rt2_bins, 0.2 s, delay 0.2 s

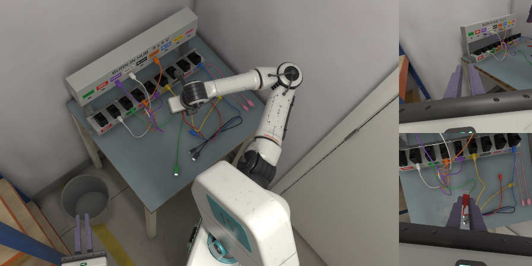R 344 -431 1006, 19 -22 -96, -75 -66 1, 16. L 496 43 966, 51 -84 -17, -86 -51 -3, 16. Base. Camera 185 185 2254, 5 -40 -91, -93 -35 10

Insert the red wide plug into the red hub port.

0 159 141 126 129 128 142 255 128 128 128 128 128 128 222 128 128 128
